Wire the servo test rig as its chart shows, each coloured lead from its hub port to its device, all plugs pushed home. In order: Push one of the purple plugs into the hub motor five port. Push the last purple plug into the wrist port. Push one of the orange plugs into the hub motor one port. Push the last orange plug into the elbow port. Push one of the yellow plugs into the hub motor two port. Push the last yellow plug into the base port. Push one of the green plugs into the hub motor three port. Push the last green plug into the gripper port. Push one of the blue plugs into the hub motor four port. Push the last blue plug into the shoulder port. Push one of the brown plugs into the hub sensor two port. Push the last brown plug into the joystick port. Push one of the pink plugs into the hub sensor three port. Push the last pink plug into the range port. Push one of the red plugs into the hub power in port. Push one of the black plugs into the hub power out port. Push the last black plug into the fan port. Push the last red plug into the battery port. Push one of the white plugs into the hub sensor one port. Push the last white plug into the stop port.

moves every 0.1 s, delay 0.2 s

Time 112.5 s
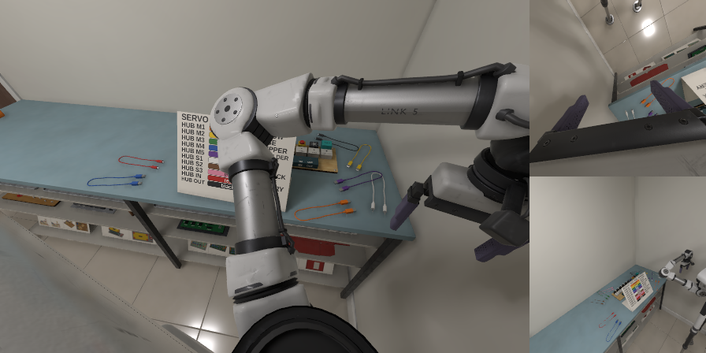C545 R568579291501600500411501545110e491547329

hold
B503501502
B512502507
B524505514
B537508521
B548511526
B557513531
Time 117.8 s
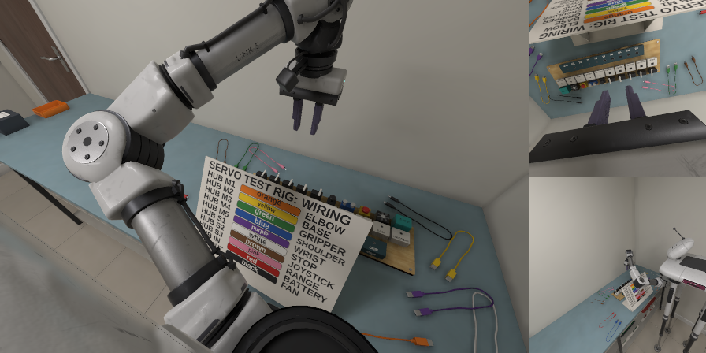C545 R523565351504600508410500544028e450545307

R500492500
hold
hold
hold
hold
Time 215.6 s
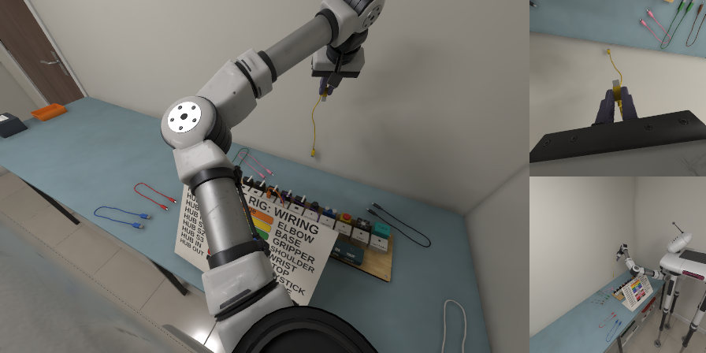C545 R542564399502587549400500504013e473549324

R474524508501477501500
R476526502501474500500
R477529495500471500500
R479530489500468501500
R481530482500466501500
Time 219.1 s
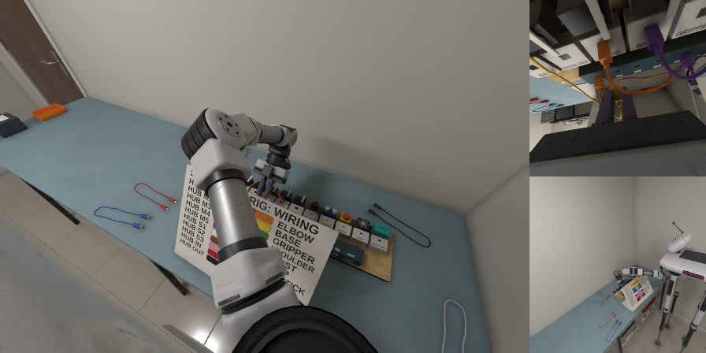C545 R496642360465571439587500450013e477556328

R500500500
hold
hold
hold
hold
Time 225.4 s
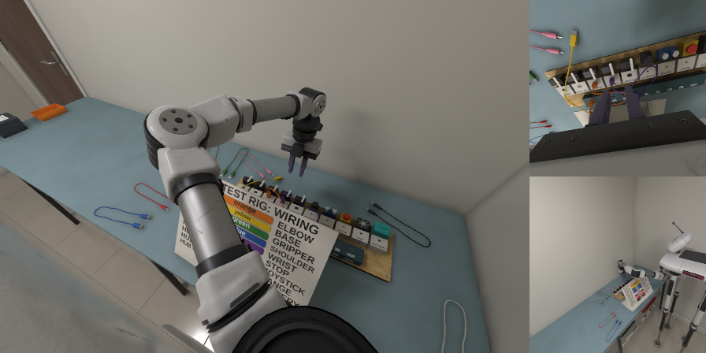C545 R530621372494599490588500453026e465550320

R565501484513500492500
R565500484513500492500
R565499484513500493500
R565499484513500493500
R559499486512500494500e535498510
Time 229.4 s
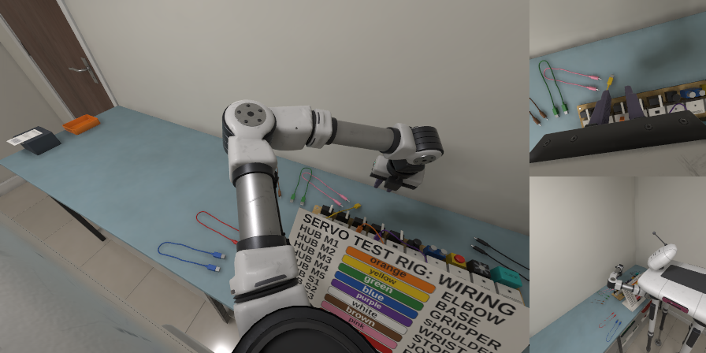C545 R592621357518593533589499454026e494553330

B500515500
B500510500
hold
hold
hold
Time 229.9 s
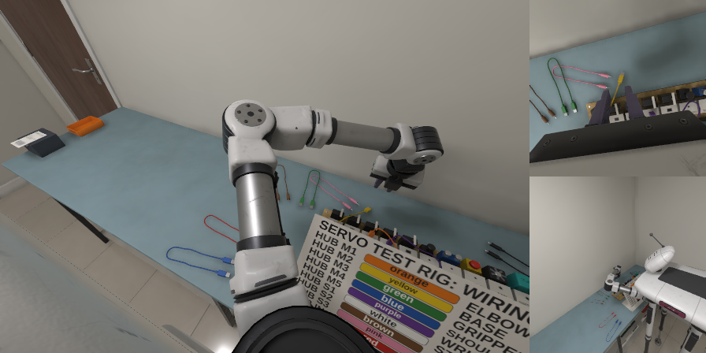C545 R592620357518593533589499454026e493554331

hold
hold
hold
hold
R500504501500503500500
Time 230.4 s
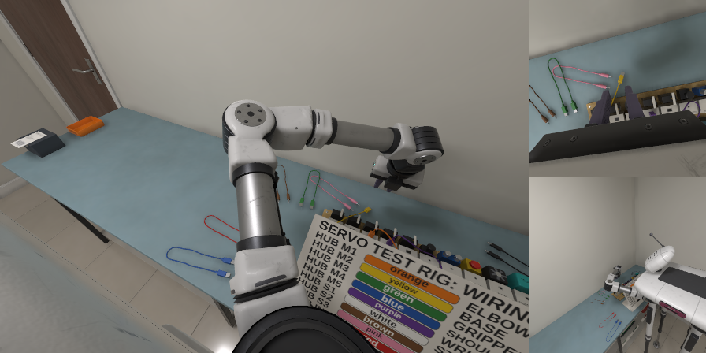C545 R592621357518593533589500454026e493553331

R500510501501506499500
R500520503502511498500
R501528504503515497500
R501537505504520497500
R502542505504523496500
R501540505504523496500
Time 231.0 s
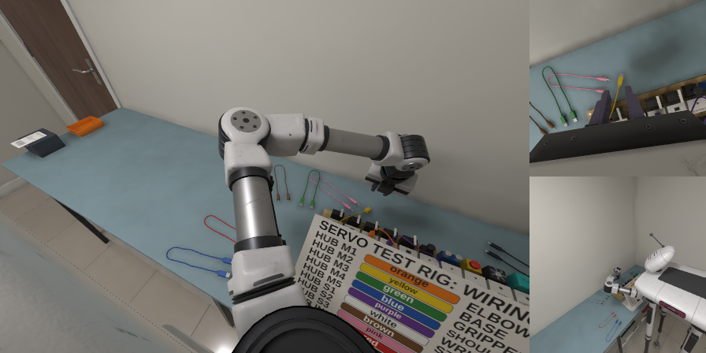C545 R592627358524592532582499442026e490558332

R500534505504520497500
R500523503503514498500
R500514501502508498500
R500507500501504499500
hold
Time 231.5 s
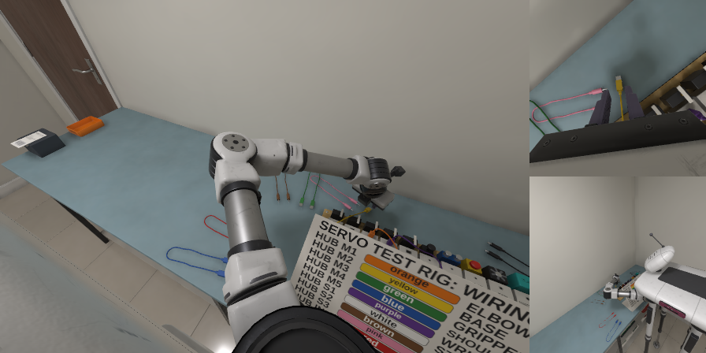C545 R593645360539588527557500418026e483571332

R500501501
hold
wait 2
R502504500
R504509501
R506515503499500500500
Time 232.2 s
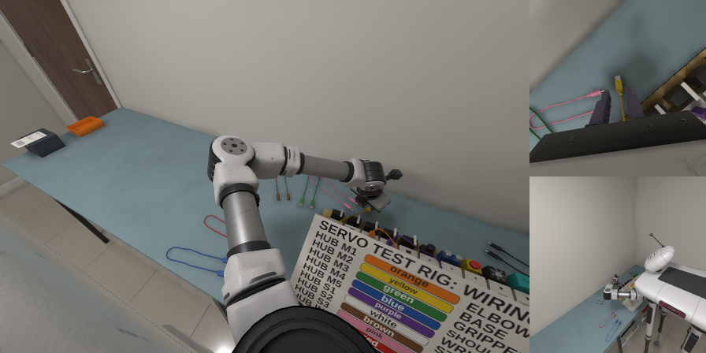C545 R593647360541587527554500416026e482573332

R506519504
R506519504
R505516503
R503510502
R501506501
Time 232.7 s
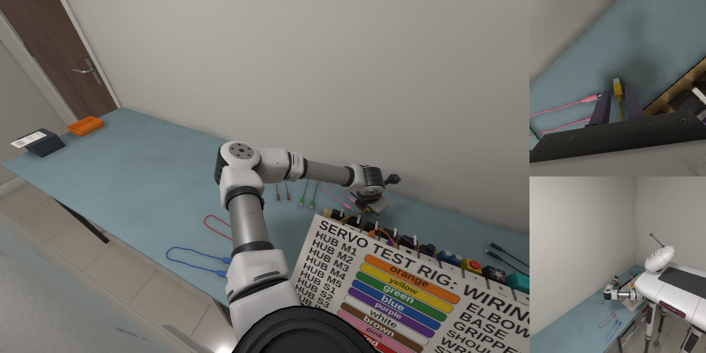C545 R595654362541588526554499416026e486577334

R500503501
hold
hold
R500500500500500500474
hold
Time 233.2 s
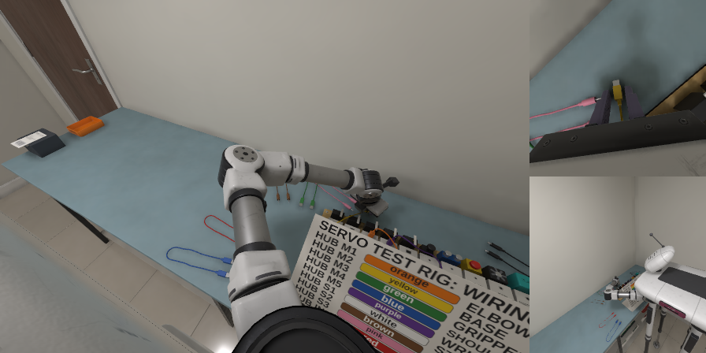C545 R596657362541587526554500416026e487580334

hold
hold
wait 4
R500495500
R500490500
R499482501499499502500
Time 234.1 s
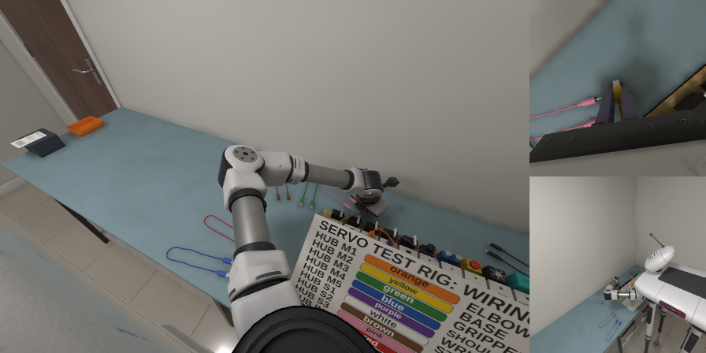C545 R596657362541587526554500416013e487580334

R497476502496497505500
R495468504492494510500
R490465503487491516500
R482464500482488521500
R474466496477485524500
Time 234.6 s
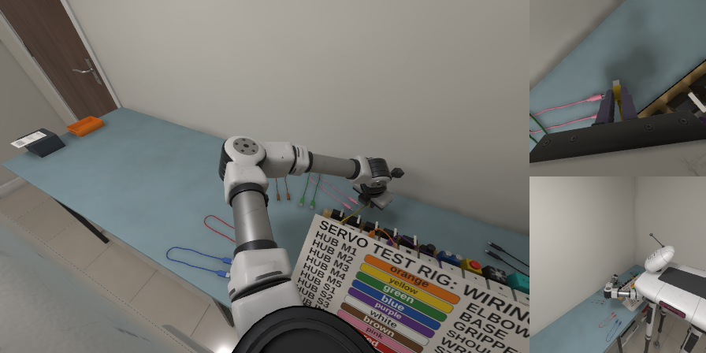C545 R595648363534591523558499418013e489572334

R465470490474482525500
R459475484473482524500
R456484480473483522500
R459493478475485520500
R465505477478489517500
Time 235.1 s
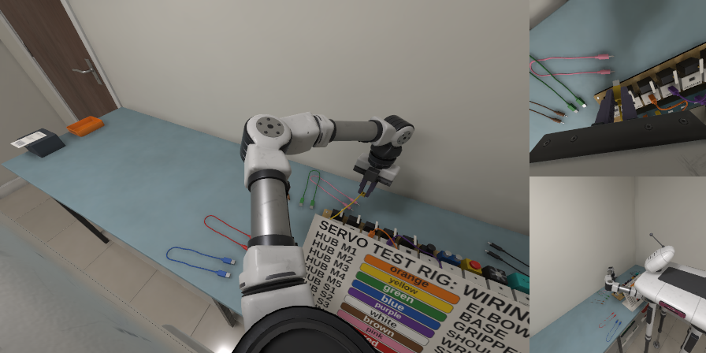C545 R581632360495599489577497436013e501562334

R471514477480492513500
R477521479484494510500
R482523483487496507500
R489521488492498505500
R493516492495499503500
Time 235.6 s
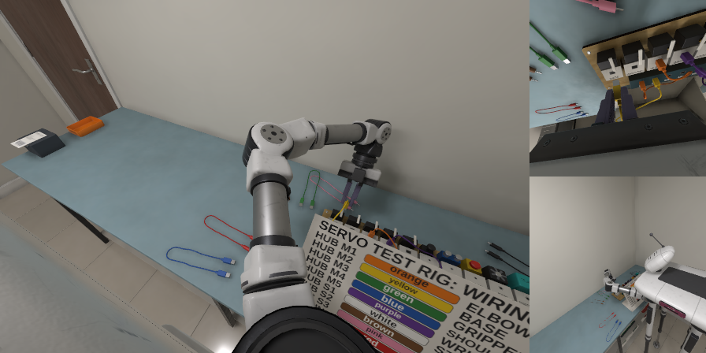C545 R565635349475584452588499452013e501568335

R497510496
R499506499499500500500
R500503500
hold
hold
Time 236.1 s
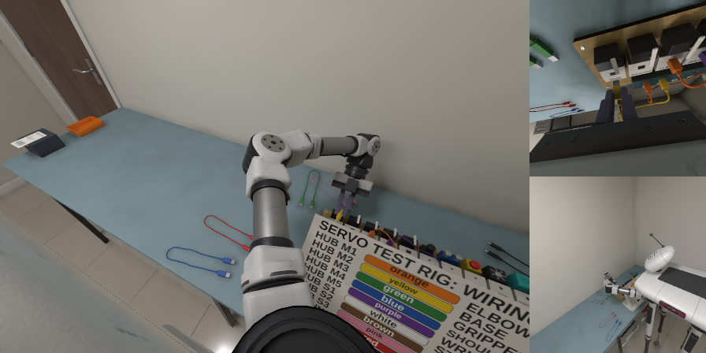C545 R561642346472579445589499454013e501573336

hold
hold
R498505500499499500500
R496509499
R496509499
R499506500
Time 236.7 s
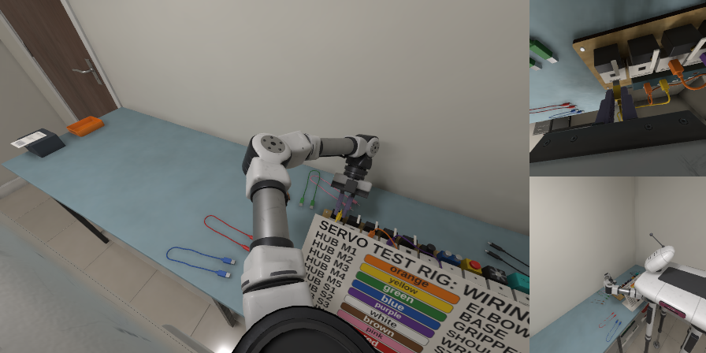C545 R561643346473578444589498455013e501574336

R500505501
R500505500
R500504500
R500504500
hold
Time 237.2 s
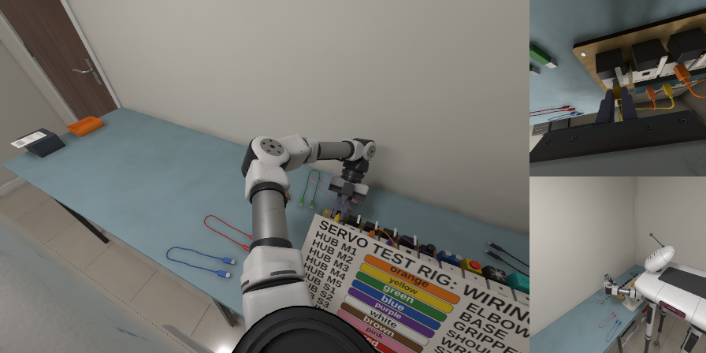C545 R560646345473578444589498455013e501576336

hold
hold
R500504500
R500506500
R500508500
R500509499501500500500
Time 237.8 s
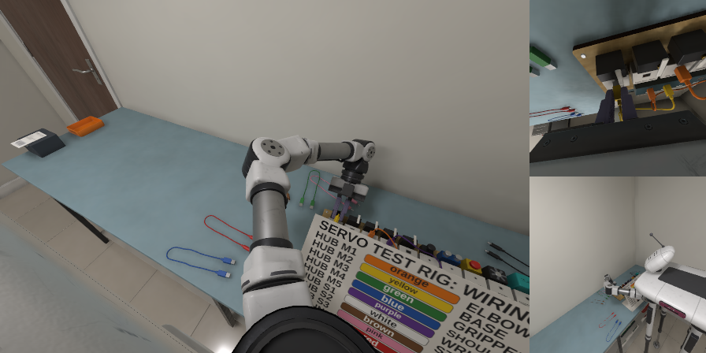C545 R560647346473578444589498455013e501576336

R500510499
R500512499
R500514500
R499513499
hold
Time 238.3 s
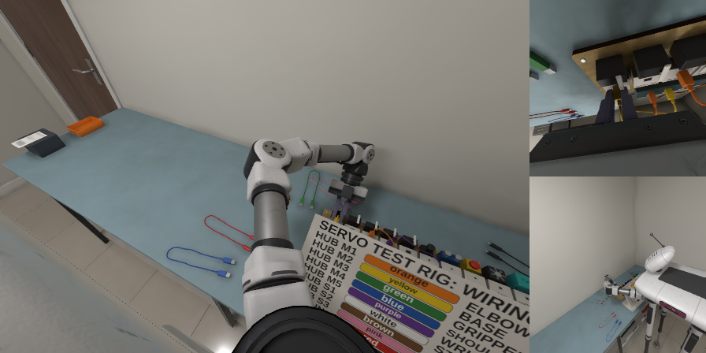C545 R560650346473578444589499454013e502577336

R499511499
R499507499
R499503499501500500500
R499501499
R499500499
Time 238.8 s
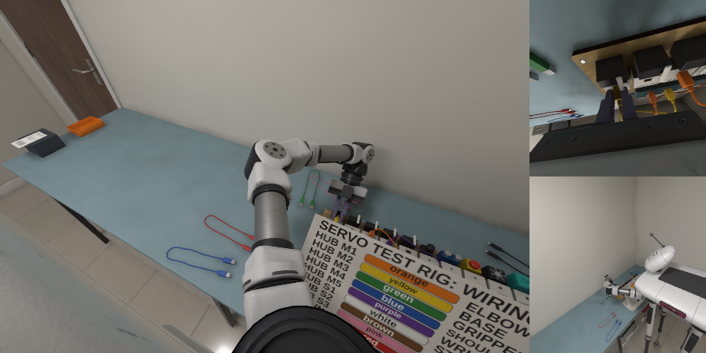C545 R560650346473578444589498455013e502578336

R499503500
R499506500
R499504500
R499502499500500500510
R499502499500500500509
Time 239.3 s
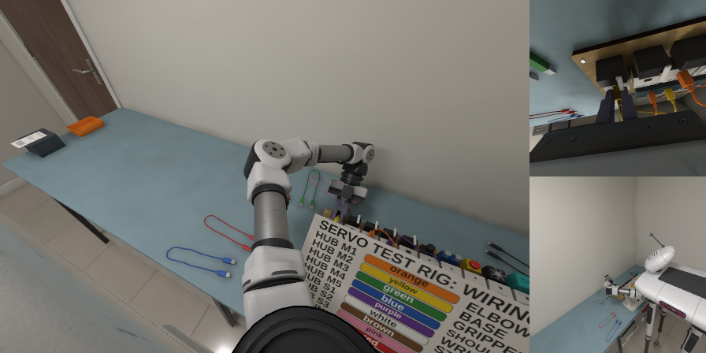C545 R560650346473578444589498454013e502578336

hold
hold
R500500500
hold
hold
hold
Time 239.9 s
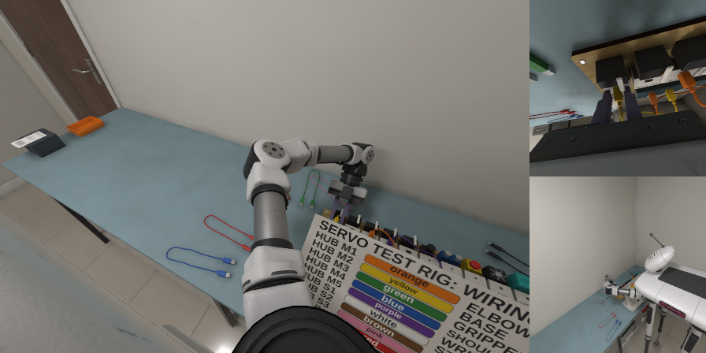C545 R560650345473578444589498454022e501578336

hold
R501497502
R502493504
R503485506
R504478508
R503470510501504499500e509475499
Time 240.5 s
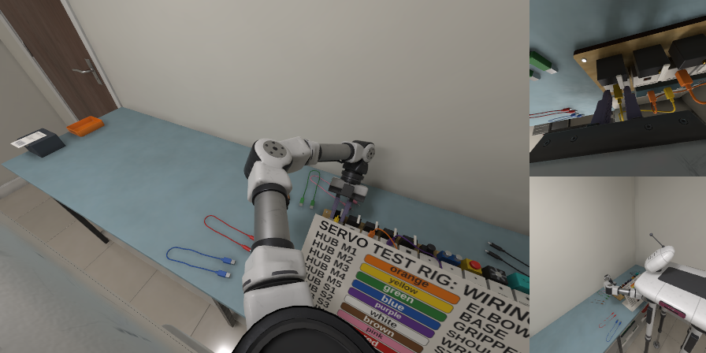C545 R561648346473578444589498455022e502577336

R502467512502508498509e510467497
R498469513503516496500e510462495
R495475514504523495500e507469495
R492483516506531493500e501474495
R490490517507536491500e492479495
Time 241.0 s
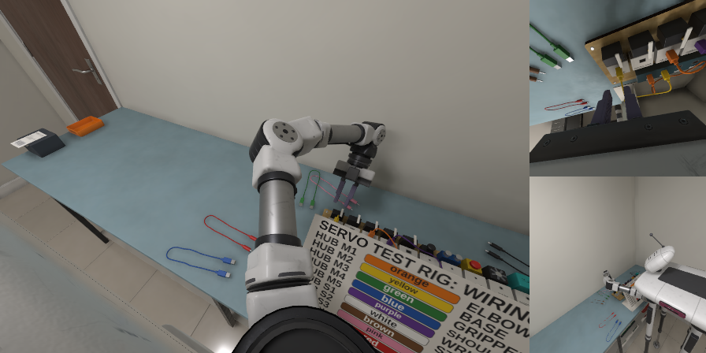C545 R561634352468581451581497441022e506565335

R489493517507538490500
R490494517506538490500
R490497517504538489500e473495496
R490500516501538487500e466502496
R488504515497537484500
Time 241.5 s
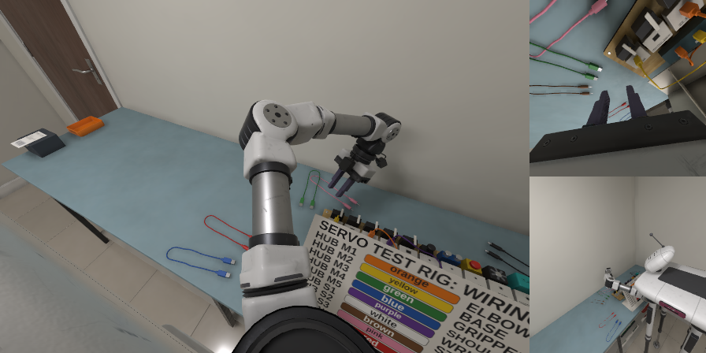C545 R556629360461591484531496405031e502554332

R488506514494536483500
R488508512492535482500
R488508511491535481500
R487509510490535481500
R487509510490535482500
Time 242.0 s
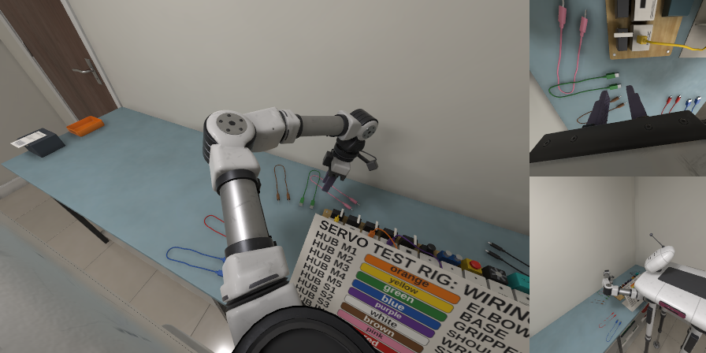C545 R551631367483598495467490406031e483558330

R487509509490535483500
R487510509489535483500e488523498
R487513507487536485500
R489516506485536488500
R490520505483536492500
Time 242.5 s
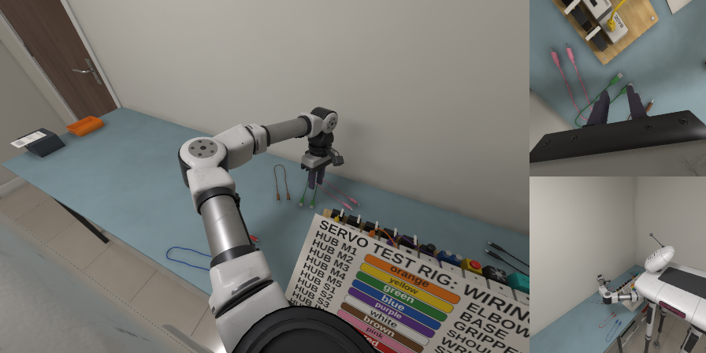C545 R544635372507598480417495444031e470570328

R490523505483535495500
R490522503484532497500
R491519503486527498500
R494512502490519499500
R496508502494512499500e520501504
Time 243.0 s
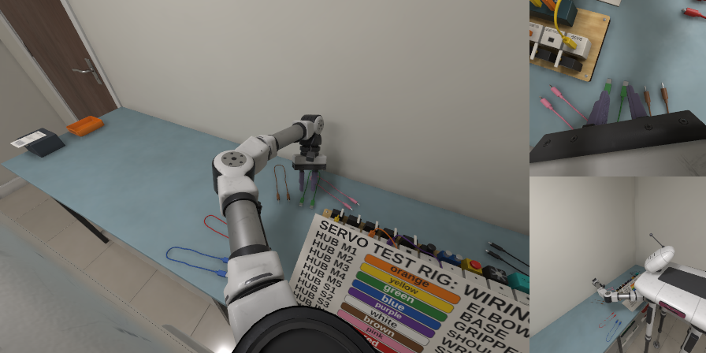C545 R539645374498587451400498501031e483582333

R498503501498507500500e510495502
R499501501
R500501500500501500500e502497501
Re502495501
hold
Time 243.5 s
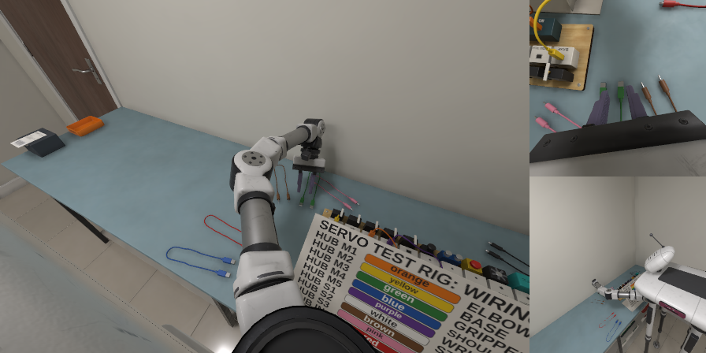C545 R538648375490583445401500517031e492584335

hold
hold
hold
hold
R500504500498499501500
R499509499496498501500
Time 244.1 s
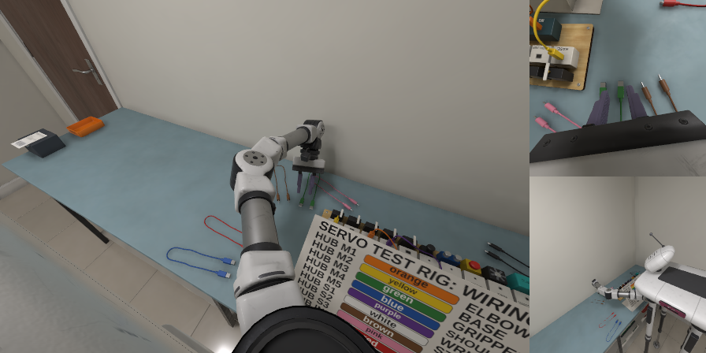C545 R538649375491583445401500517031e493583335

R499517498494496501500
R499521498493496501500
R500522498495497501500
R500519498497498500500
R499512498499499500500
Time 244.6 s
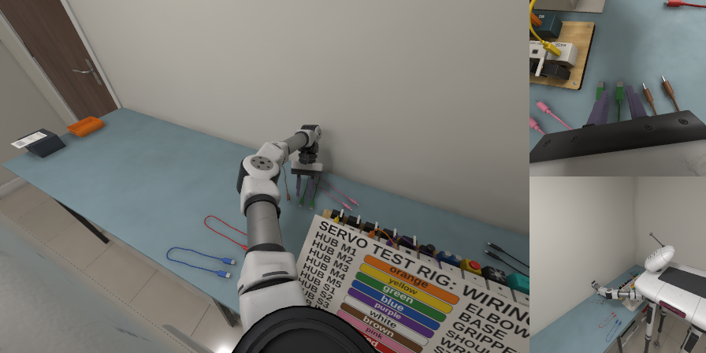C545 R537655375492578438401500513031e497589335

R499506499
hold
R500501500
R500501500500500500469
hold
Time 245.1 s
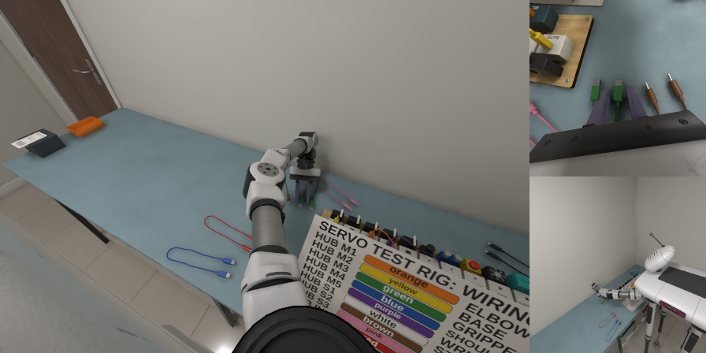C545 R537660374493577436401500511031e500592335

hold
hold
hold
hold
hold
hold
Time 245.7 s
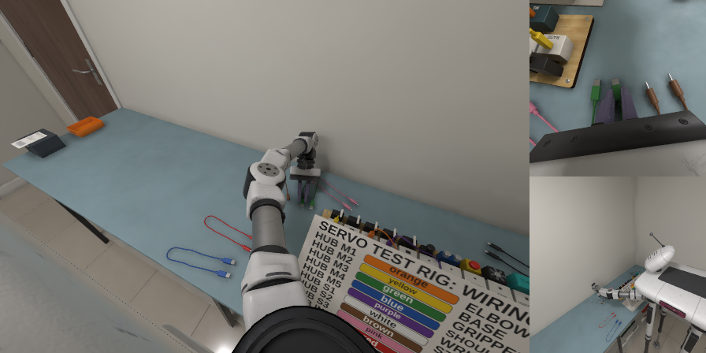C545 R537660374493576436401500511013e500592335

R500499500
R500496500
R500492500502500500500
R500487499503500500500
R501482499505500499500
R501477498507499499500
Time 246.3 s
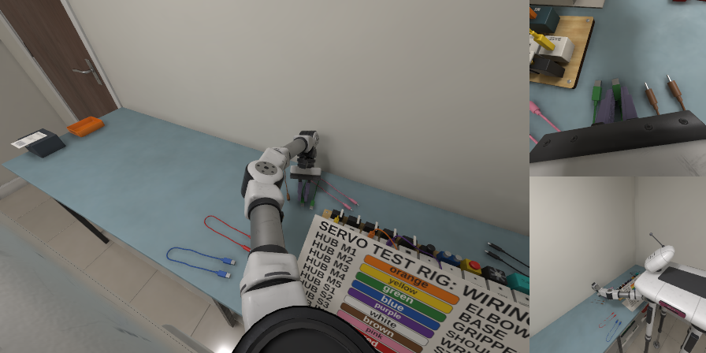C545 R537659374493578437401500511013e499591335

R501472498509499499500
R501467497511499499500
R502462497513499499500
R503457496515498499500
R503451495517498498500
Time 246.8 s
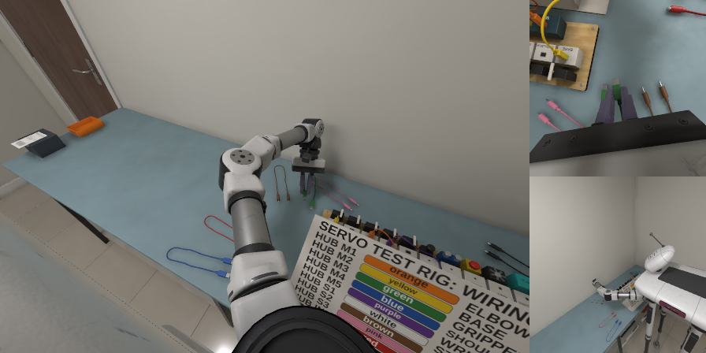C545 R538645373494586450400499510013e486581334

R504447495519499498500
R504442494521499498500
R506440493523499498500
R507438493524499498500
R509439492524499498500e484464478
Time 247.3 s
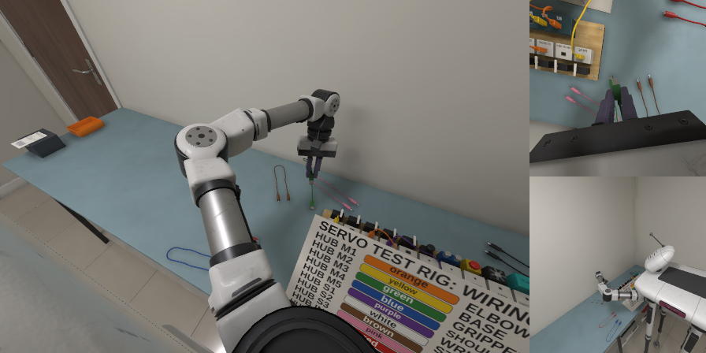C545 R539619370498598481400499507013e471562327

R513440493522499498500e490474483
R517442495521500499500e497484491
R522445496520500499500e505487497
R526450496518500499500e512491503
R531456496516499499500e520492507
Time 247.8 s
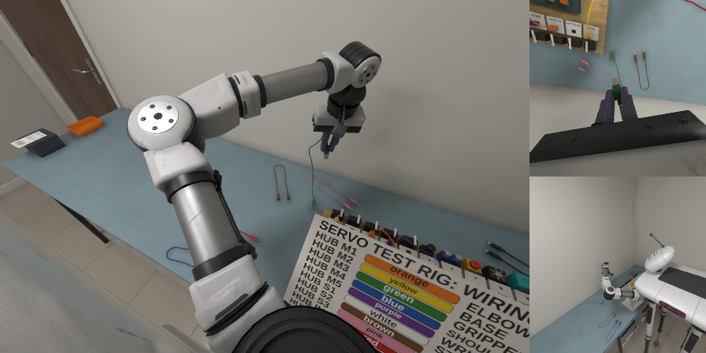C545 R545588367501598521400500505013e464546318

R535461497514499499500e526486507
R541466497513500500500e533483507
R545470497511500500500e540490512
R550477497509499500500e547494514
R554482498506499499500
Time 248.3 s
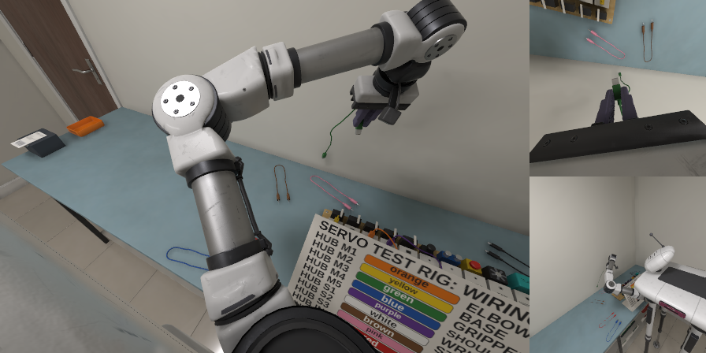C545 R562568365502589545400500505013e475539320

R558487499505499500500
R560491498504499500500
R560498497503498500500
R557504496501497499500
R551510495501495499500
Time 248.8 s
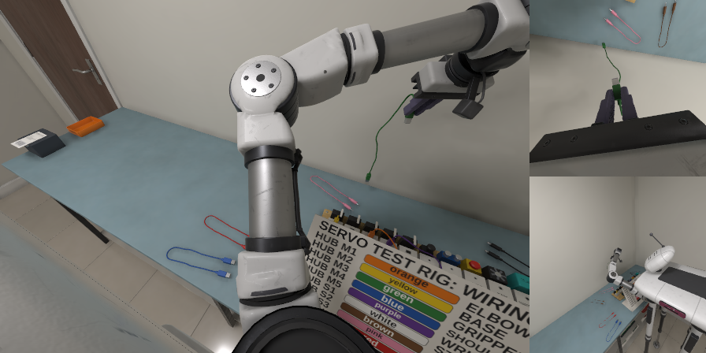C545 R590561364500585552400499502013e501535324

R546514495501492499500
R539518495500490500500
R532521494500488500500
R523523492500485499500
R514525489500482499500
